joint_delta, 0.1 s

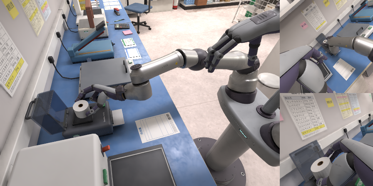R joints -16 72 29 91 -31 -42, 872 -55 987, 80 39 -46, 52 -83 20, 55, tips 16 15 137, 26 88 138, 6 83 138, -11 27 70. L joints -54 7 95 -39 69 49, 389 51 1216, 0 0 -100, -98 17 0, 106, tips 17 12 136, 28 -115 137, 5 -116 138, -18 -116 134. Camera 710 378 1474, -11 -69 -72, -99 17 -1

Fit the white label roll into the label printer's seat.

R507521472510507487485t501517498i499490499m500493498r500500500
